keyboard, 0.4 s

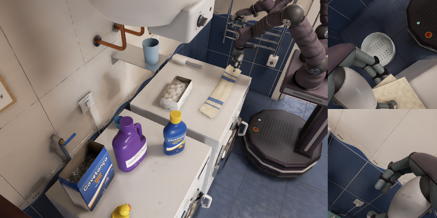R 517 879 1626, -15 98 8, -85 -17 49, 40, tips 15 14 139, 24 70 141, 6 70 141, -9 32 70, -22 32 63. L 483 1039 1344, -27 84 -47, -41 -55 -73, 26, tips 15 -18 140, 24 -58 141, 6 -59 141, -9 -32 70, -22 -32 63. Camera 1899, 0 73 68, 100 0 0

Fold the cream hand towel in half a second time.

L> a1 r3 s2 x18 thumb 0 -7 0 index 0 8 0 middle 0 8 0
